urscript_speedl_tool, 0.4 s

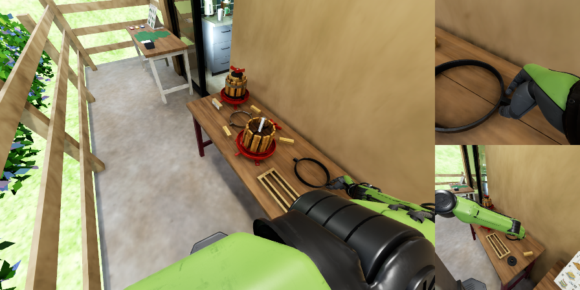R 608 748 304, -20 95 23, 78 1 63, 17, tips 15 25 125, 15 70 125, 6 43 74, -10 40 66. Base. Head -23 53. Camera 776, 0 80 61, 100 0 0

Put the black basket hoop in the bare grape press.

speedl(in_tool([-0.007, 0.000, 0.022, -0.03, 0.02, -0.01]), a=5)
rq_move(210)
set_thumb([0.000, 0.000, 0.000])
set_index([0.000, 0.000, 0.000])
set_middle([0.000, 0.000, 0.000])
set_ring([0.000, 0.000, 0.000])
set_base([0.000, 0.000, 0.000])
set_head([0.00, 0.00])
